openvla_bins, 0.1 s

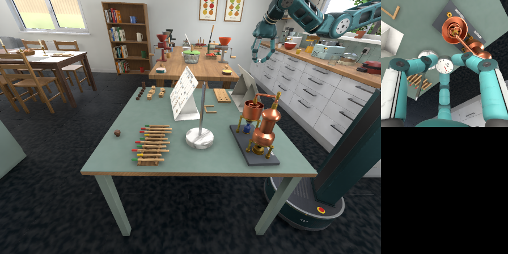R 324 -324 762, -3 82 57, 27 56 -79, 25, tips 0 -21 151, 19 11 151, -17 10 150. Base. Camera 594, 4 -82 -57

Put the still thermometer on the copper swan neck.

128 128 128 128 128 129 18 128 128 128 128 128 128 127 128 128 124 128 139
